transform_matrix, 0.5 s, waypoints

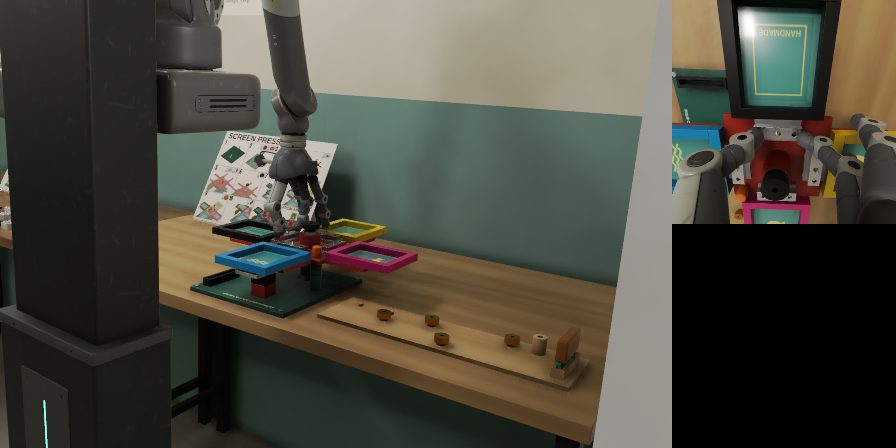R 542 173 921, 0 -1 -100, 100 3 0, 44, tips 0 -39 176, 30 95 176, 0 27 178, -30 95 176. Base. Camera -595 -775 1267, 79 57 -22, 59 -80 5
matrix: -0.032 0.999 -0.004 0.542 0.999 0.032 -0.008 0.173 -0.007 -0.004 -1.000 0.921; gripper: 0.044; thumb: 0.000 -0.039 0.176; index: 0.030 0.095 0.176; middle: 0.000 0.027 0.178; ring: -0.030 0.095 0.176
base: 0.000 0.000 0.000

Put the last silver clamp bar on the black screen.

matrix: -0.041 0.999 -0.003 0.542 0.999 0.041 -0.008 0.173 -0.008 -0.003 -1.000 0.919; gripper: 0.069; thumb: 0.000 -0.048 0.176; index: 0.030 0.122 0.159; middle: 0.000 0.045 0.178; ring: -0.030 0.121 0.160
base: 0.000 0.000 0.001
